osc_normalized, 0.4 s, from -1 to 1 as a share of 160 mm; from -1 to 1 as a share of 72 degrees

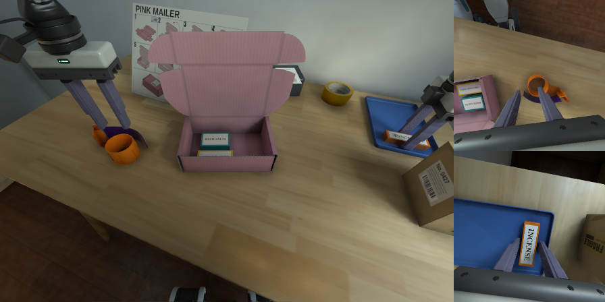R 535 -539 22, 0 0 -100, -94 33 0, 49. L 476 265 136, 0 0 -100, 0 100 0, 44. Base. Head 0 50. Camera 147 0 424, 64 0 -77, 0 -100 0

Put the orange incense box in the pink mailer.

[0.000, 0.000, 0.000, 0.000, 0.000, 0.000, 0.33, 0.000, 0.000, 0.000, 0.000, 0.000, 0.000, 0.31, 0.000, 0.000, 0.000, 0.000, 0.000]
